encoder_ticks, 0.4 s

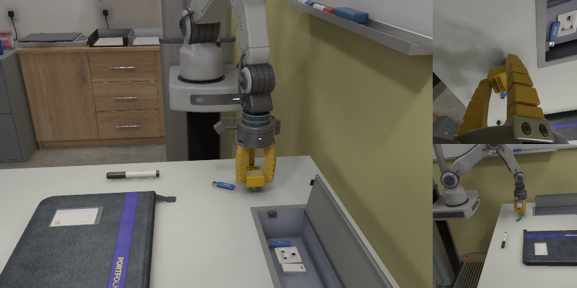R joints -14 53 105 23 -77, 471 101 788, 0 0 -100, 100 1 0, 53. Torso joints 490. Camera 1303 -71 1275, -90 9 -43, 10 100 0
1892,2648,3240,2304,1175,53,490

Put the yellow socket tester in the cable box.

1892,2634,3241,2318,1175,44,490
